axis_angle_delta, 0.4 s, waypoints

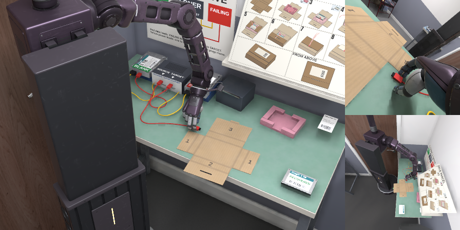R 1 -454 17, 0 0 -100, -51 86 0, 30, tips 12 18 104, 20 60 105, 5 60 105, -8 34 55, -18 33 50. Base. Camera -960 296 1138, 62 -42 -66, -57 -82 -1

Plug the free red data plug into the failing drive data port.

position: 0.0 0.0 -0.6; rotation: -0.90 -0.41 -0.16 0.2; gripper: 2.5; thumb: 0.0 0.5 0.0; index: 0.0 -0.6 0.0; middle: 0.0 -0.6 0.0; ring: 0.0 0.0 0.0; little: 0.0 0.0 0.0
base: 0.0 0.0 0.0
